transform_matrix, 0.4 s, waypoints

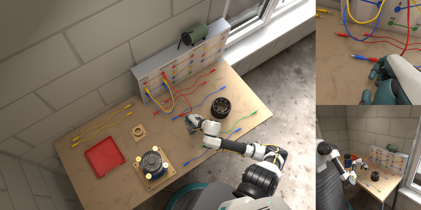R 370 -350 45, 16 32 -93, 75 -66 -10, 12, tips 17 28 106, 18 67 108, 6 44 74, -10 40 66, -22 39 59. Base. Camera 215 75 1418, 25 -30 -92, -84 -54 -5
matrix: 0.644 0.748 0.161 0.370 0.683 -0.657 0.319 -0.350 0.344 -0.096 -0.934 0.045; gripper: 0.012; thumb: 0.017 0.028 0.106; index: 0.018 0.067 0.108; middle: 0.006 0.044 0.074; ring: -0.010 0.040 0.066; little: -0.022 0.039 0.059
base: 0.000 0.000 0.000

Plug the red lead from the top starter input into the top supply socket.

matrix: 0.788 0.593 -0.165 0.416 0.605 -0.795 0.036 -0.356 -0.110 -0.128 -0.986 0.052; index: 0.018 0.066 0.108; ring: -0.010 0.041 0.066
